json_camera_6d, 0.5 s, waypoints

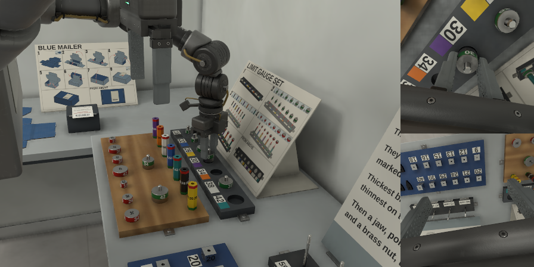R -74 -73 529, -3 91 41, -40 -39 83, 110. L 25 57 1107, -3 91 41, 67 -29 69, 29. Base. Camera 540, 3 -91 -41
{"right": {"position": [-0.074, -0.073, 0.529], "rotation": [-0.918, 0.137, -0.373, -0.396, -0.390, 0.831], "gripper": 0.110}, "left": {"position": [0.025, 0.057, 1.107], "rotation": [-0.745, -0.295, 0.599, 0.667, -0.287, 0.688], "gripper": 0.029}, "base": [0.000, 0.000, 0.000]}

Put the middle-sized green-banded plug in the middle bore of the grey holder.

{"right": {"position": [-0.074, -0.073, 0.529], "rotation": [-0.918, 0.138, -0.373, -0.396, -0.390, 0.831], "gripper": 0.110}, "left": {"position": [0.025, 0.068, 1.113], "rotation": [-0.745, -0.296, 0.598, 0.667, -0.288, 0.688], "gripper": 0.000}, "base": [0.000, 0.000, 0.000]}
